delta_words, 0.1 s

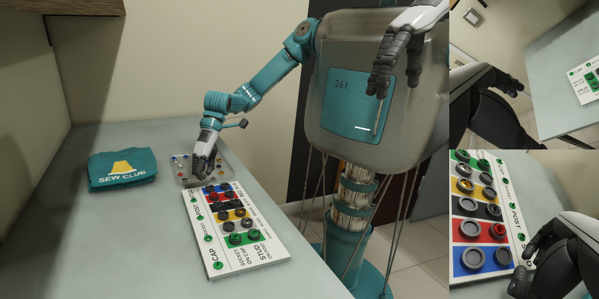R -54 388 674, -2 100 -4, -43 -4 -90, 4, tips 17 33 107, 18 61 108, 6 43 74. L 272 80 435, 0 100 0, 83 0 56, 96, tips 15 12 123, 21 -106 124, 4 -106 125. Base. Camera 429, 0 41 91, 100 0 0

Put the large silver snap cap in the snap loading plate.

R left 33 up 1 away 44 ccw 4 open 1t500500500i500500500m500500500 L right 0 B500500500
